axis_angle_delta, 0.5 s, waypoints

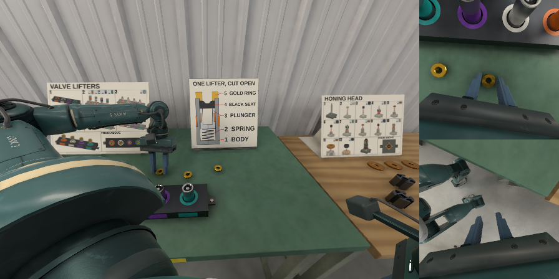R 289 -100 66, 0 1 -100, 99 -17 0, 30. L 245 436 19, -29 -19 -94, -57 82 0, 33. Base. Head 42 33. Camera 96 59 384, 62 56 -55, 67 -74 0

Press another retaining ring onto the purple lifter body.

left position: -0.3 -0.7 1.7; rotation: -0.08 -0.97 0.25 0.1; gripper: 0.0
base: 0.0 0.0 0.0
